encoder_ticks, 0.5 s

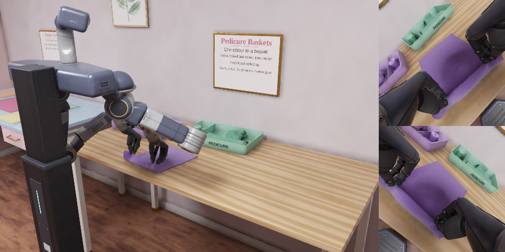R joints 46 59 -109 116 30 -77 74, 377 -80 56, -20 5 -98, 98 10 -19, 0, tips 17 42 123, 26 46 124, 2 48 127, -12 46 122, -28 49 110. L joints -12 4 -7 113 2 -91 7, 390 82 59, -21 -2 -98, -95 24 19, 0, tips 13 -35 125, 18 -51 125, 4 -50 125, -13 -47 121, -28 -49 109. Torso joints 607. Base. Camera -721 -1155 751, 75 58 -32, 61 -79 -2
2573,2717,804,3364,2389,1177,2896,0,17,42,123,26,46,124,2,48,127,-12,46,122,-28,49,110,1912,2097,1971,3338,2068,1008,2126,0,13,-35,125,18,-51,125,4,-50,125,-13,-47,121,-28,-49,109,607,0,0,2048

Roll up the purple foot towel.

2544,2733,860,3279,2511,1190,2845,1,18,60,115,20,36,119,4,40,122,-12,47,122,-28,50,109,1923,2200,1982,3217,2113,948,2096,0,18,-62,114,19,-36,120,5,-45,122,-13,-47,121,-27,-49,109,607,0,0,2048
